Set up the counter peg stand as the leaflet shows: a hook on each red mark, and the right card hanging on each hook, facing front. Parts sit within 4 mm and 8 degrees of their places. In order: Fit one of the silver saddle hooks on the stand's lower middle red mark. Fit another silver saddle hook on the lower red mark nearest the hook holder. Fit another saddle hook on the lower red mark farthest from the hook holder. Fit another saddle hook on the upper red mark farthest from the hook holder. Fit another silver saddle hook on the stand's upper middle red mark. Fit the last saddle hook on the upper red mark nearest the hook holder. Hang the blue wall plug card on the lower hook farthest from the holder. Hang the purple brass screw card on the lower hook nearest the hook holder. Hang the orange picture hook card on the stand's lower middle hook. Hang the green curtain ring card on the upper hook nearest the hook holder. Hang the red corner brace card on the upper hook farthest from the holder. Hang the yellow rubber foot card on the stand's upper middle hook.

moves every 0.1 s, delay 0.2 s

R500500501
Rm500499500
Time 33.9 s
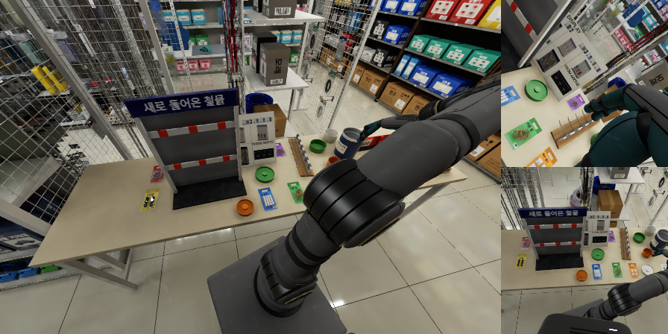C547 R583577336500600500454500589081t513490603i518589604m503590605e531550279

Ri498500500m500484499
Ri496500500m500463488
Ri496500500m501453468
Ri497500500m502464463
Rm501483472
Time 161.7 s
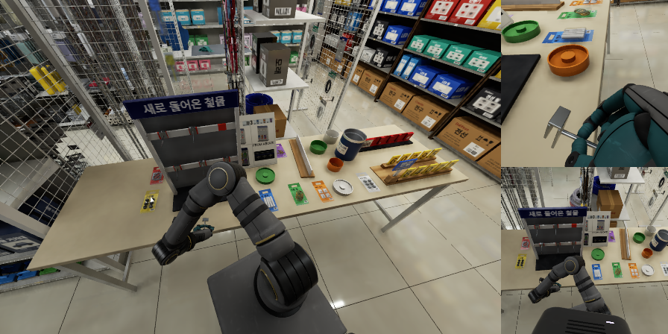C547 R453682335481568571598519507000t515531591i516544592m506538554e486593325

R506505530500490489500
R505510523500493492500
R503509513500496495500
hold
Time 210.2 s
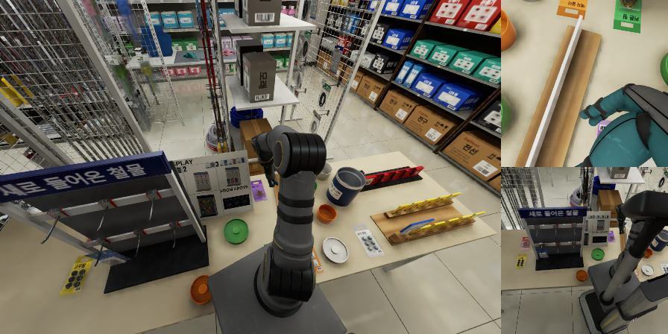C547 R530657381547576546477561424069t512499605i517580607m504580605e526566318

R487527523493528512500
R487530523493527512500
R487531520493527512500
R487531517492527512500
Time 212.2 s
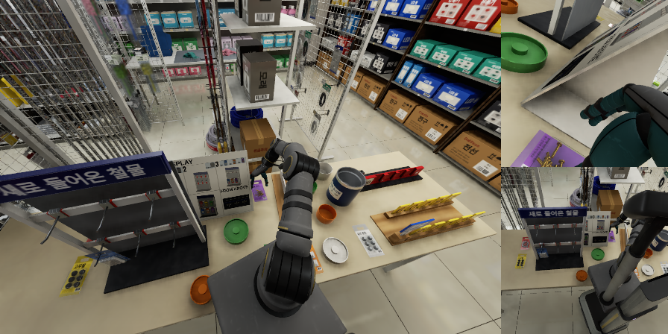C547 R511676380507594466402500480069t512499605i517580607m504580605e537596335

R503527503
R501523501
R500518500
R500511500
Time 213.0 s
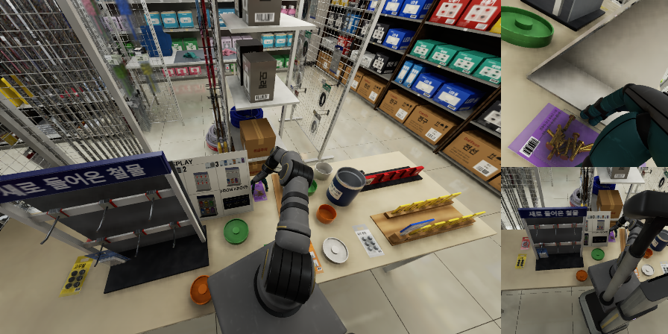C547 R512689381507594466402500480069t512499605i517580607m504581605e536607338

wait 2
R500500500t500503499i501503498m500495500
Rt500503499i501503498m500495500
Rt500504500i500508498m500495500
Rt500506500i500508498m500495500
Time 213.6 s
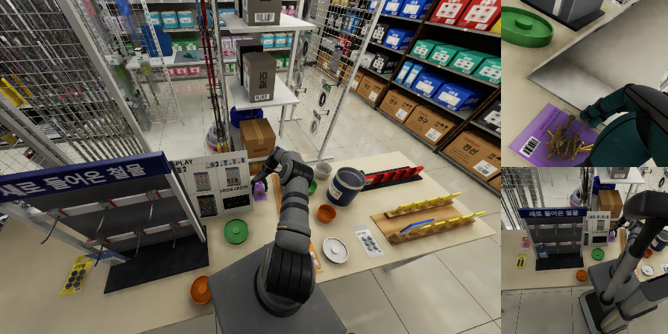C547 R512689381507594466402500480060t513504604i518579607m504575605e536607338

Rt500504500i500505498m500499500
Rt500509500i500498501m500497500
Rt500513500i500493502m500495500
R499499500t500514500i500493502
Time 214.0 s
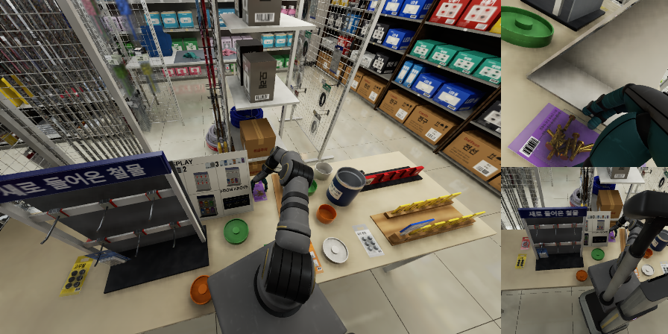C547 R512689381507594466402500480061t513506604i518584606m504575605e536607338

R499497500t500513499i500494501m500492499
R500492500t500511499
R500486500t500511499i500497500m500490499
R503477500502500499500
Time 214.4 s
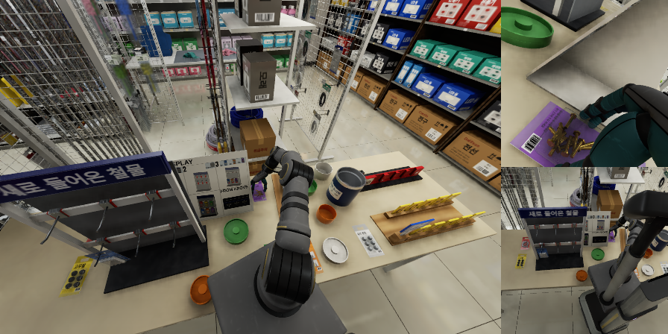C547 R512688381507594466402500480055t513509605i518578607m504576605e537606337

R507469501505500496500
R515464503510499493500
R524462505515499488500
R531462505520499485500
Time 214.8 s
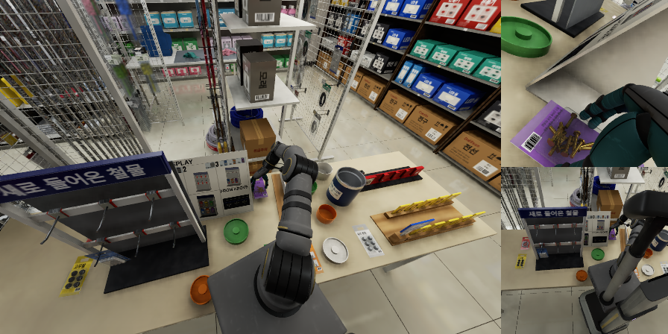C547 R514679382511595472402505480055t514509605i518578607m503576605e538596335

R533463504524500482500
R529463501526499481500
R523461499526499480500t498511499
R514459496526499481500
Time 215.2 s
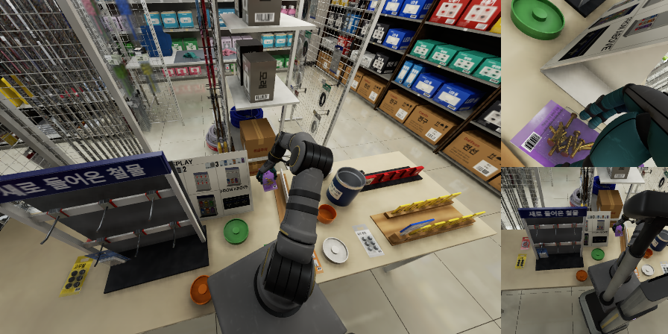C547 R525667384528596495405527483055t514509605i518578607m503576605e538580327

R504458493524499482500
R494459490521500484500
R487461488518500486500
R486470490513500490500
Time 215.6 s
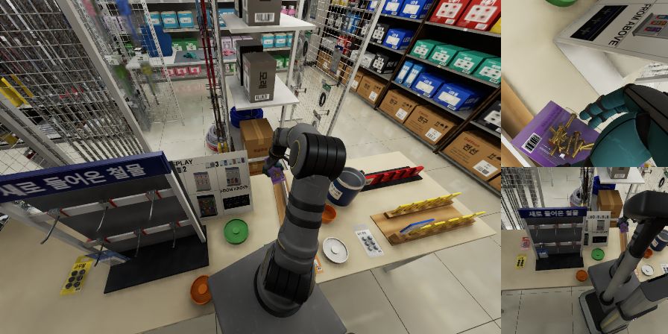C547 R530650383551581527416554497055t512509605i518578607m503576605e530558306

R491483494
R497494499502500498500
hold
hold
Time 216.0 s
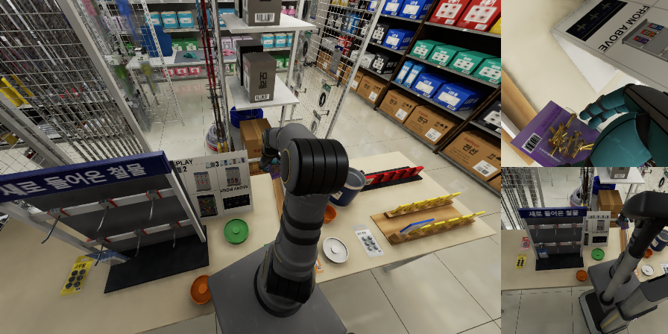C547 R526642381558573536421561504055t512509605i518578607m503576605e525553298

hold
B498501500
B492505500
B484511500
B475517500
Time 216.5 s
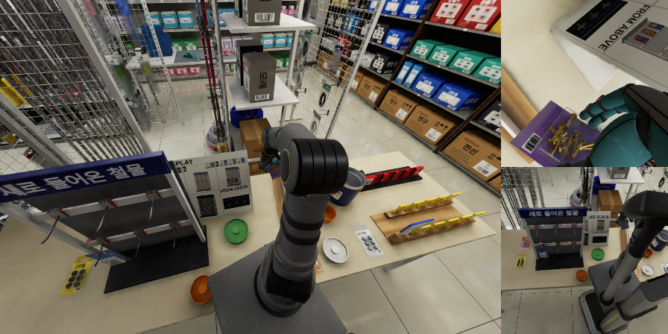C547 R526642380559573536421562504055t512509605i518578607m503576605e525553296

B466522501
R500499498 B459526501
B453530501
B448534500
